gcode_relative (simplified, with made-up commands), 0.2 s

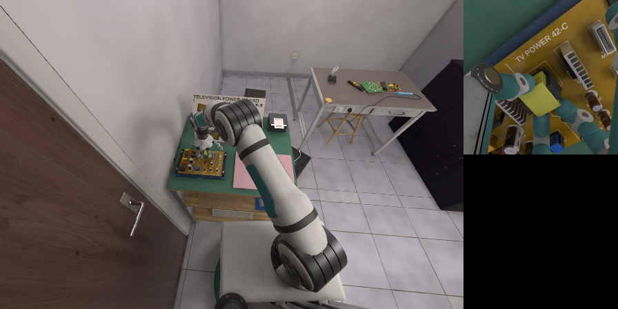R 613 325 73, 0 0 -100, -100 10 0, 29, tips 0 -23 146, 89 -29 145, 12 19 145, -13 19 145, -89 -29 145. Base. Camera 16 188 896, 58 -1 -82, -2 -100 0

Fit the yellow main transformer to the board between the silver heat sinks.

G91 G1 X0.1 Y0.1 Z-1.8 A0.0 B0.0 C0.0 S14.4
M100 (ring) -1.3 -1.2 0.0
